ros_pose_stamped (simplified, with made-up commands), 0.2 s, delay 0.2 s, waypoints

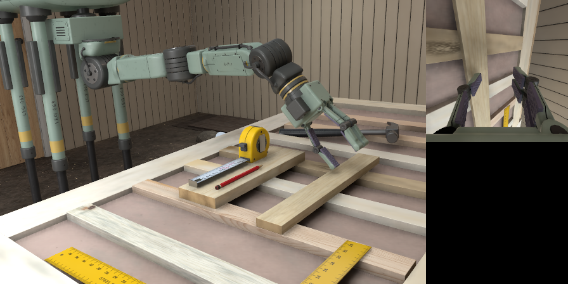R 1107 -67 109, 69 0 -72, 72 0 69, 62. Camera 1464 -843 385, -64 71 -28, 75 66 -6
pose: {position: {x: 1.1070, y: -0.0667, z: 0.1090}, orientation: {x: 0.657, y: 0.655, z: 0.264, w: 0.263}}
gripper: {position: 0.0620}

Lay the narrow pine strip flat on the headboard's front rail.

pose: {position: {x: 1.1060, y: -0.0666, z: 0.1025}, orientation: {x: 0.657, y: 0.657, z: 0.260, w: 0.263}}
